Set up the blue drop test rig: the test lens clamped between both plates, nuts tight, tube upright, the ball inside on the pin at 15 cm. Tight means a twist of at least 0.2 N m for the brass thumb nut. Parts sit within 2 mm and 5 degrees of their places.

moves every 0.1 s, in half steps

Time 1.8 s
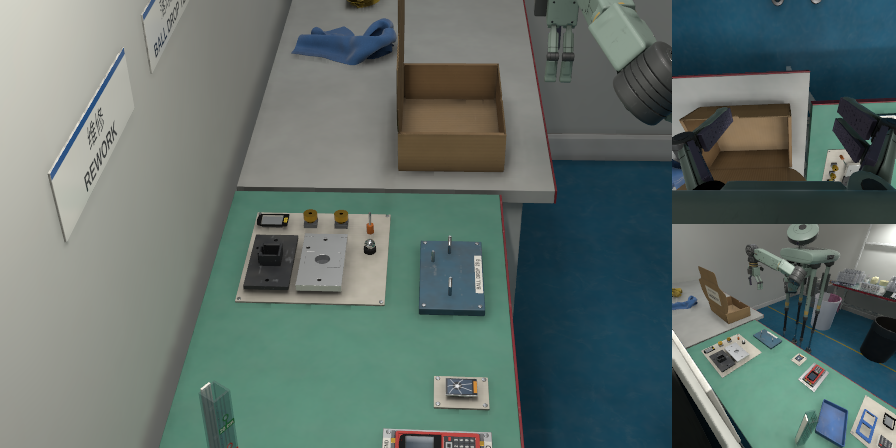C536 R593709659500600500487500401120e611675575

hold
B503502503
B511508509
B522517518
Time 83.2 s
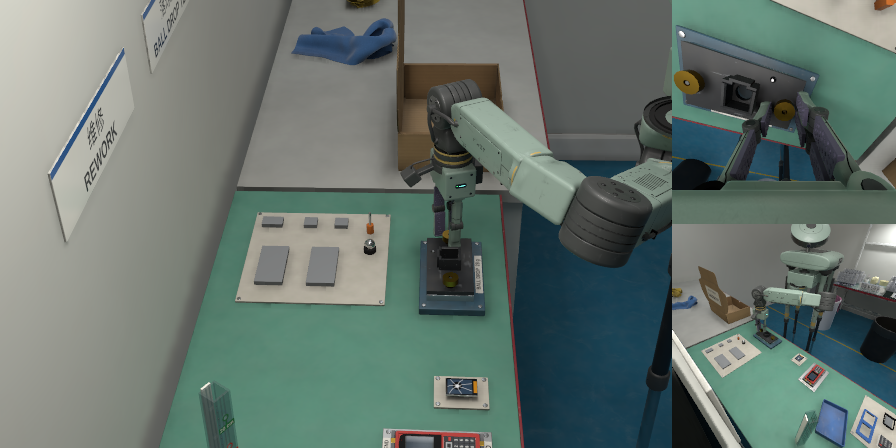C536 R540750589500600500467500595031e579688508

R500500500500382500500e500500500
R500500500500380500500e501496502
R500500500500378500500e497508499
R500500500500388500489e499498503
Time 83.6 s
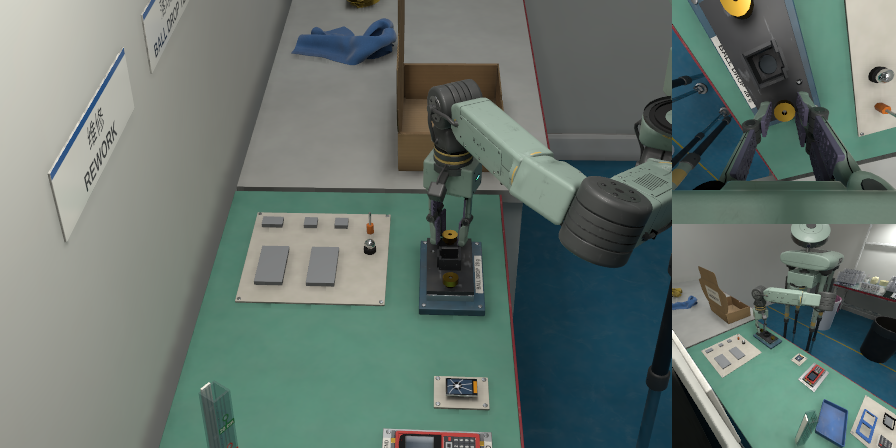C536 R539750589500600500406500535031e579688508

R500500500500430500500
R500500500500474500500
R500500500500496500500
hold
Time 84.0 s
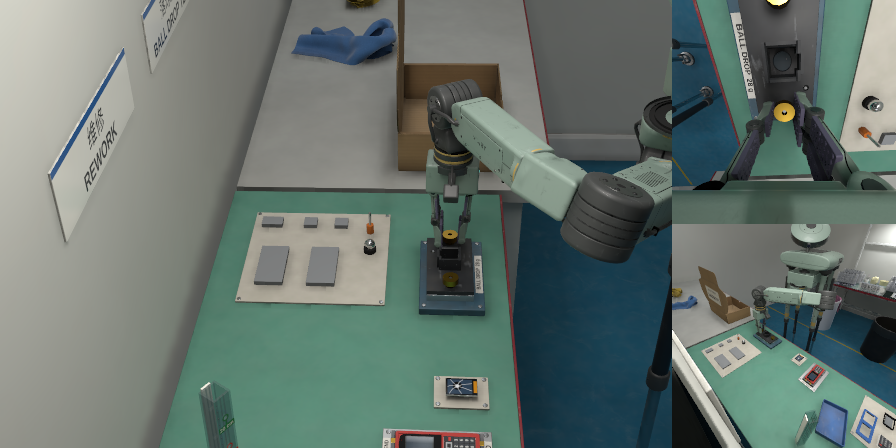C536 R539750589500600500401500514024e580686508

hold
R500500500500508500495
R500500500500550500500
R500500500500596500500
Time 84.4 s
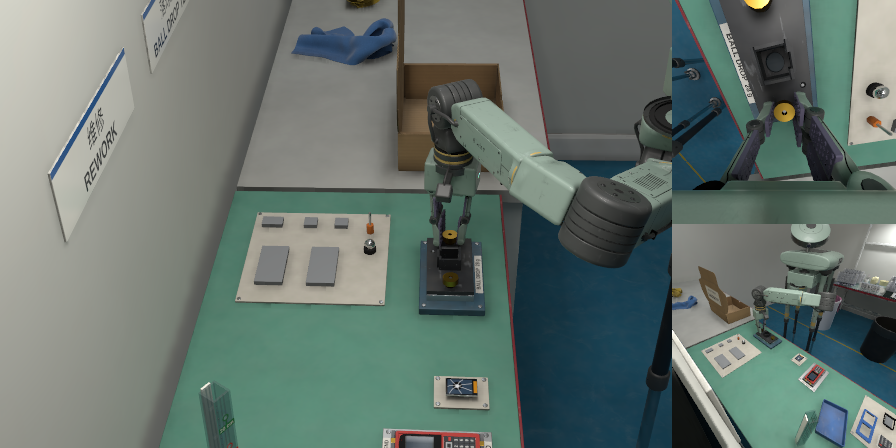C536 R539750589500600500408500539024e579688508

R500500500500616500500e481552493
R500500500500618500500
R500500500500620500500
R500500500500620500500
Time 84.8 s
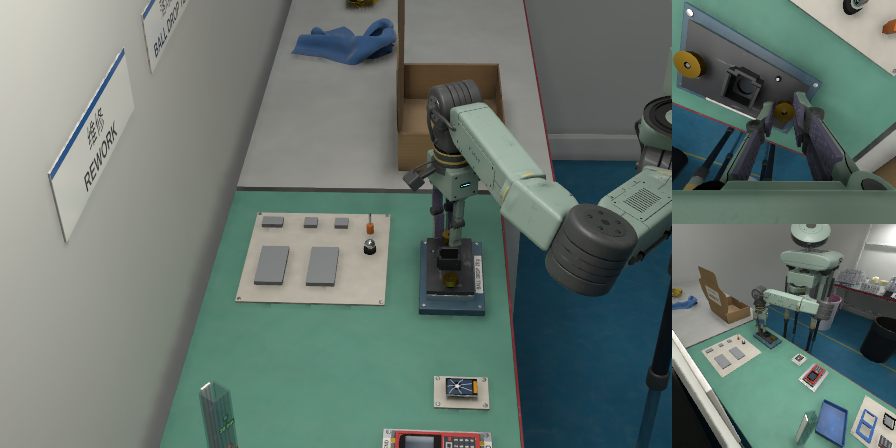C536 R539750589500600500471500596024e576698507

R500500500500622500500
R502500499500622500500e496512502
R502500499500622500500
R502500499498620501500e501494502
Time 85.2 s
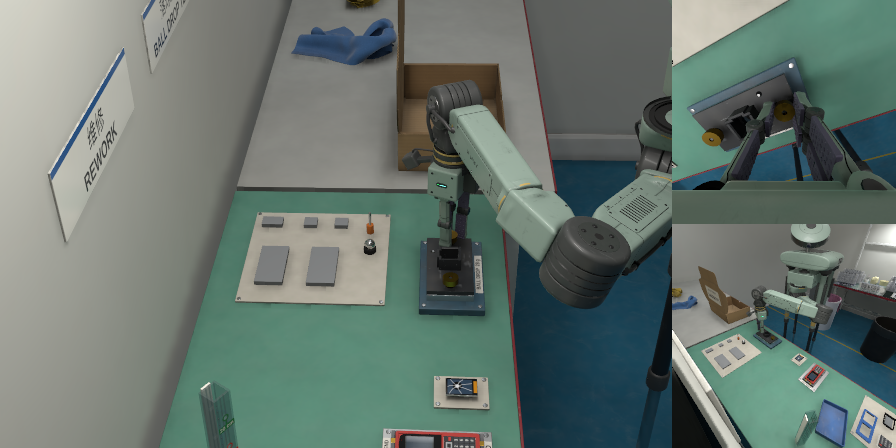C536 R539750589500600500558500582024e574703507

R502500499498622501500e500498500
R502500499498620501500e501492502
R502500499497622499500e500494500
R502500499499622498500e498500501
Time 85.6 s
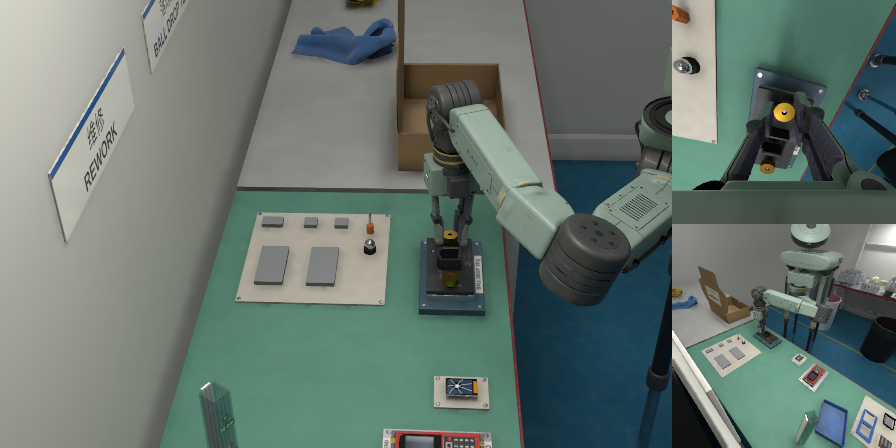C536 R539750590500600500600500505024e574702507

R502500499500620500500e501496502
R502500499500620500500
R501500497498622501500e504494498
R501500497498622501500
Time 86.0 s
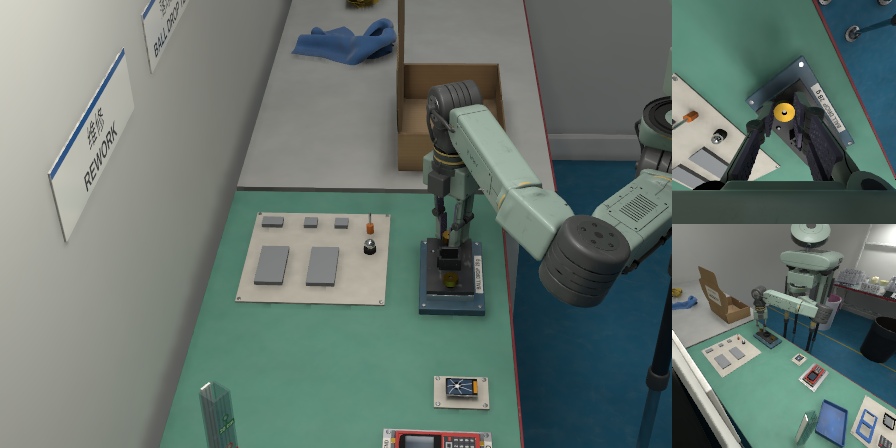C536 R539750590500600500567500425024e574703507

R501500497498622501500e503490501
R501500497499620498500e502494499
R501500497499620498500e497510499
R501500497498622501500e502498499
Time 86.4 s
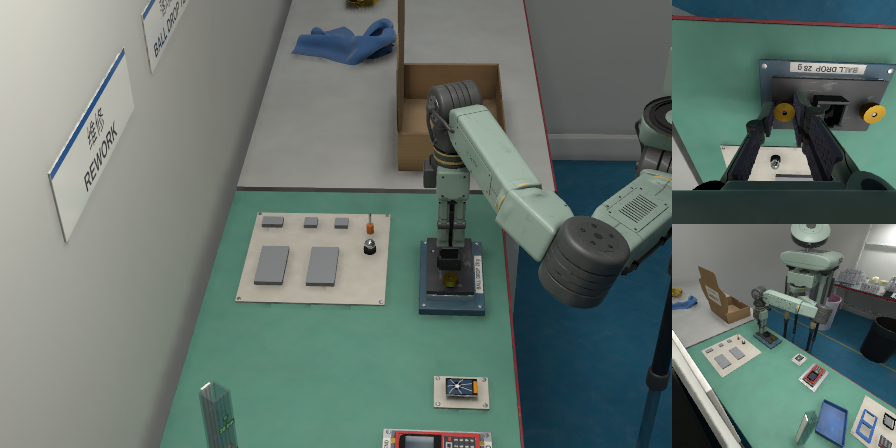C536 R539750590500600500483500401024e574703507

R499500498498622501500
R499500498498614501510
R499500498500568500507
R500500500500524500500
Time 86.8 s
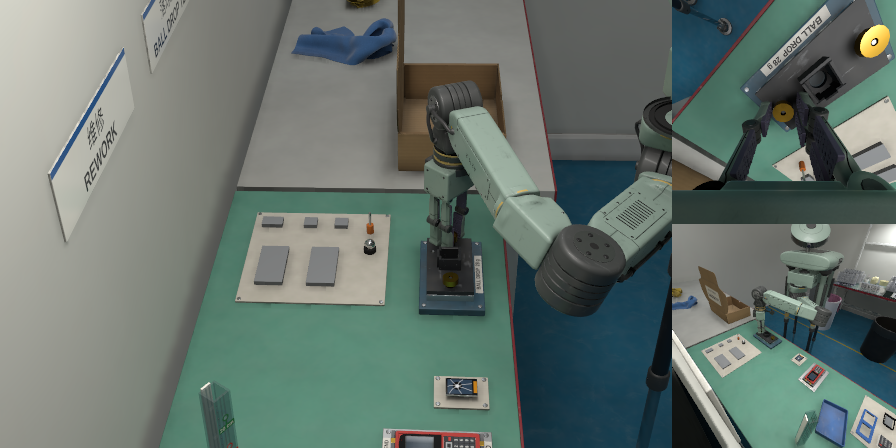C536 R539750589500600500427500432031e573707507

hold
hold
hold
R500500500500450500500e508474498
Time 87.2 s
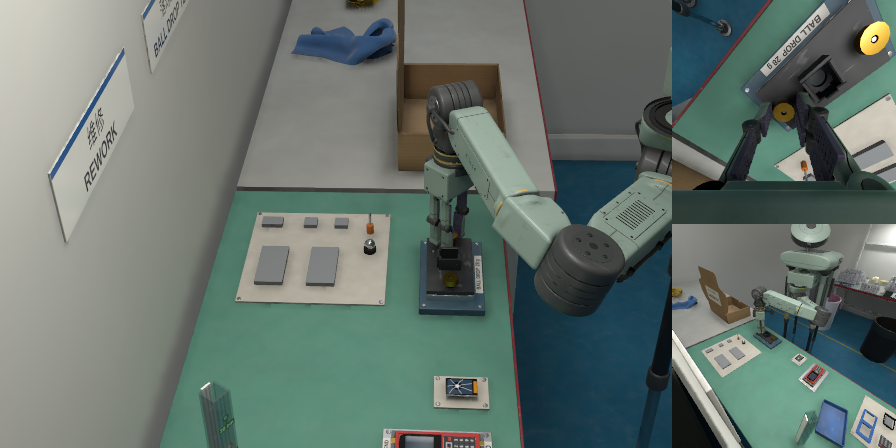C536 R539750589500600500430500429031e573707507

R500500500500400500500
R501500497500382500500
R500500500500380500500
R500500500500380500500
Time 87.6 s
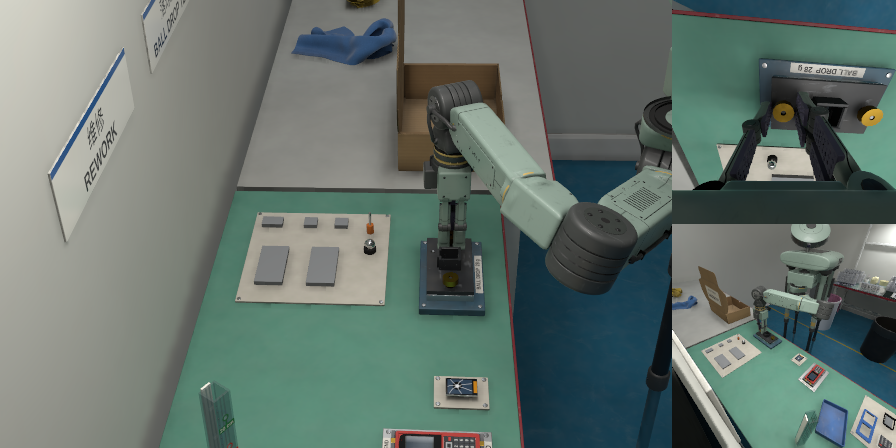C536 R539750589500600500510500401031e576698507

R500498500500380500500
R500498500502382499500
R500500500501380502500
R500500500500376500500e507482501
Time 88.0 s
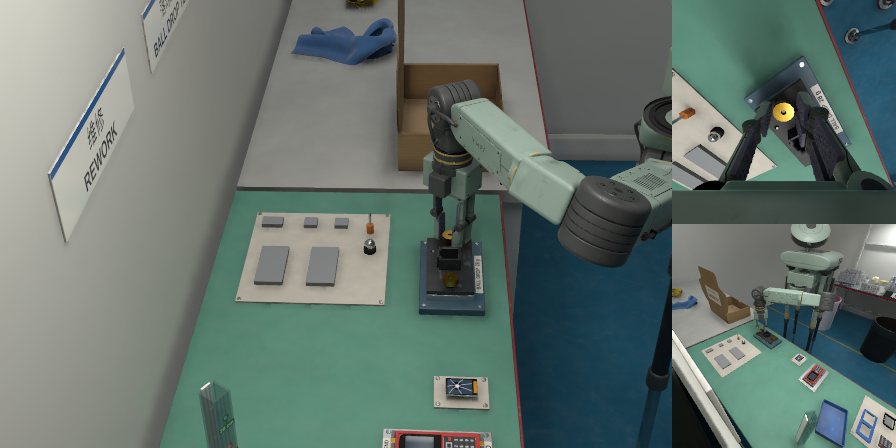C536 R540750589500600499584500446031e579688508

R500500500500380500500e502498499
R500500500500380500500e499504498
R500500500500378500500e502498499
R500500500501378502500e502500499
